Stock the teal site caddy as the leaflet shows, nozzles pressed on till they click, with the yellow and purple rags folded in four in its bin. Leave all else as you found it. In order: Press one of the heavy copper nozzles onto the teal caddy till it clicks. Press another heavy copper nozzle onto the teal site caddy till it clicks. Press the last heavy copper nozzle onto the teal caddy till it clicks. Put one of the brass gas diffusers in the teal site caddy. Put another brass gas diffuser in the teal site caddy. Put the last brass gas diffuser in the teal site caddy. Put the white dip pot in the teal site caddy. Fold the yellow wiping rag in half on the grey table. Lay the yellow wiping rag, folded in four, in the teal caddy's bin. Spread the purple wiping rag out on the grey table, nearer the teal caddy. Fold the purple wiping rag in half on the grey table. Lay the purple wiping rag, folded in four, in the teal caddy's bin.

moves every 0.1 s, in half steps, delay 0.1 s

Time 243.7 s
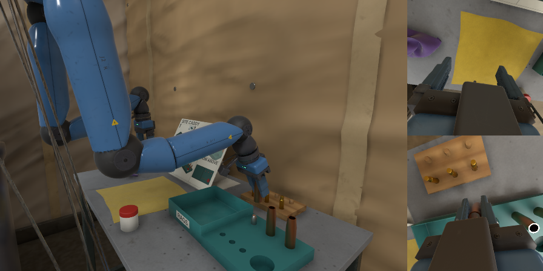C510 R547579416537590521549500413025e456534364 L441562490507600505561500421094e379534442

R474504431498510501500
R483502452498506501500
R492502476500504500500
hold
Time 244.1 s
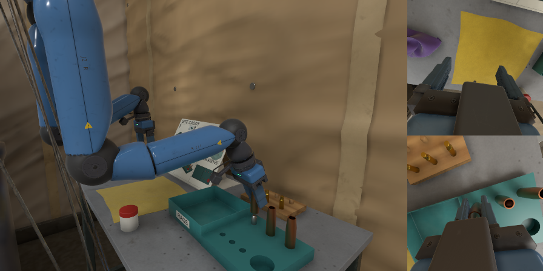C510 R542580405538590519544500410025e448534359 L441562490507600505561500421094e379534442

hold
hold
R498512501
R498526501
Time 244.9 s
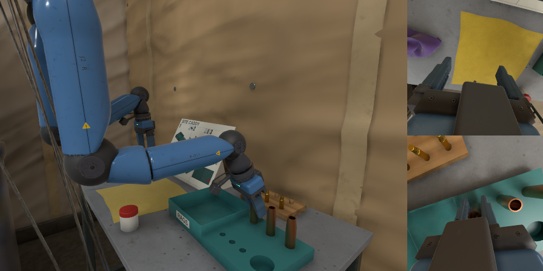C510 R543589405538591519543500410026e448534359 L441562490507600505561500421094e379534442

R498520501
hold
hold
hold
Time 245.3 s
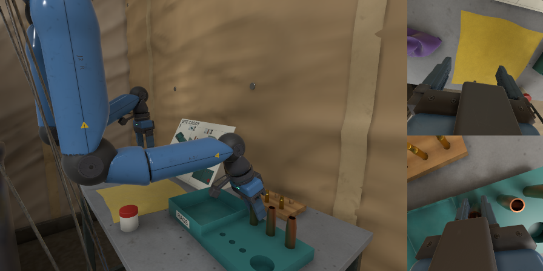C510 R542589405539590519543500410025e448534359 L441562490507600505561500421094e379534442

R498506501
R498496501
R500494503
R500492503
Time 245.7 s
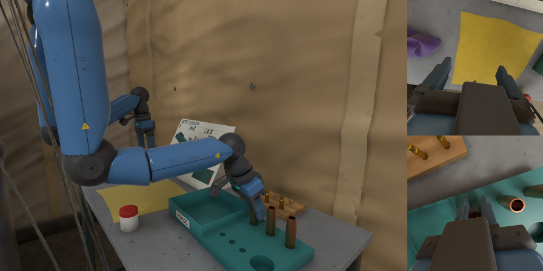C510 R542589405538590518543500410025e448534359 L442562490507600505561500421094e379534442

hold
hold
R498498501500500500500
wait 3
R500498500
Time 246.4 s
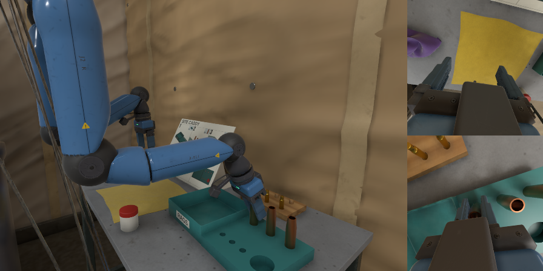C510 R542589405538590518543500410025e448534359 L441562490507600505561500421094e379534442

hold
hold
hold
R500498500500500500519
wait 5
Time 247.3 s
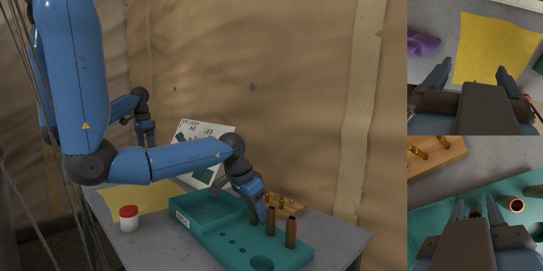C510 R542588405539590518543500410044e448534359 L441562490507600505561500421094e379534442

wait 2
R498474501
R498446501
R500428500
R504420505500500500490
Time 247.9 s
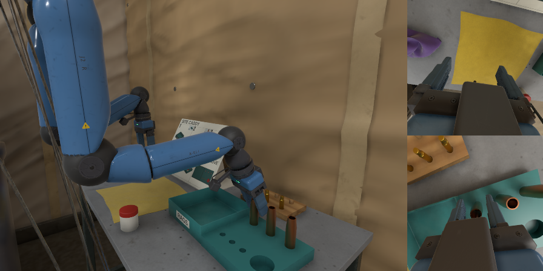C510 R542578405539590519543500410044e448534359 L441562490507600505561500421094e379534442

R522438521498498501500
R544466540498496501500
R556500552500494500500
R563526558500494500500
